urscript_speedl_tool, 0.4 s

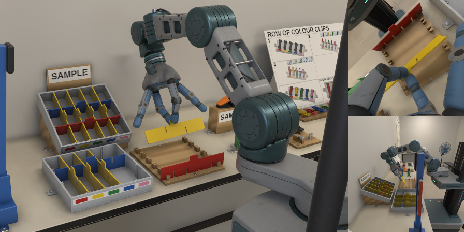R 21 533 1253, 33 82 -46, -49 57 67, 0, tips 0 -7 157, 116 0 145, 0 9 157, -115 0 145. Camera 636, 2 39 92, 100 -5 0

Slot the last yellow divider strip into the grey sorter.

speedl(in_tool([0.132, -0.053, -0.033, -0.37, -0.50, -0.82]), a=5)
rq_move(255)
set_thumb([0.000, 0.000, 0.000])
set_index([-0.020, 0.000, 0.013])
set_middle([0.000, 0.000, 0.000])
set_ring([0.020, 0.000, 0.014])
